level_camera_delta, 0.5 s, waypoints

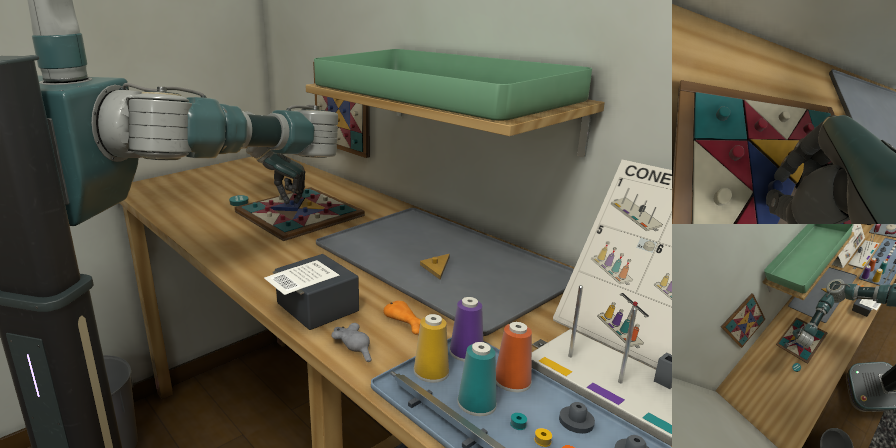R -134 526 1435, 0 100 1, 100 0 2, 2, tips 15 35 124, 16 59 125, 6 44 66, -10 42 59, -22 41 53. Base. Camera 558, -1 39 92, 100 3 0

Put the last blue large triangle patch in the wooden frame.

R499499499500500500504t500497500i500503500m500501500r500500498l500500498 B500500500
